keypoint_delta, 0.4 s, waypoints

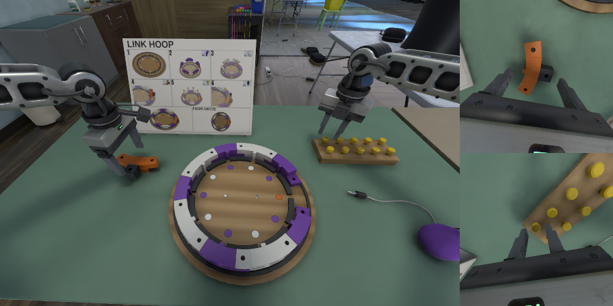R 307 348 411, 0 100 0, 81 0 -58, 35. L -274 355 315, 0 100 0, -13 0 -99, 88. Base. Head 2 47. Camera 417, 0 73 68, 100 0 0

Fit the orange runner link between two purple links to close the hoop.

R500500500 L500532498501499498499501498 B500500500 E500500
